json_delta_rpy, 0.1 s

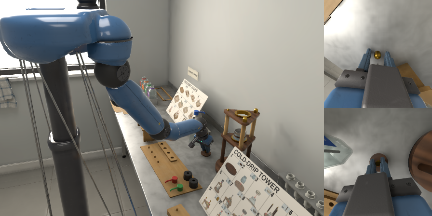R 616 93 37, 37 22 -90, 51 -86 0, 17. L 332 647 17, 5 5 -100, 72 -70 0, 40. Base. Camera 2 -996 824, 27 88 -40, 96 -30 1

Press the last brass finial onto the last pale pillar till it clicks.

{"right": {"grip": 0.00}, "left": {"position": {"x": 0.3, "y": 0.5, "z": -0.8}, "rotation": {"roll": -0.4, "pitch": 0.3, "yaw": 0.0}, "grip": 0.00}}
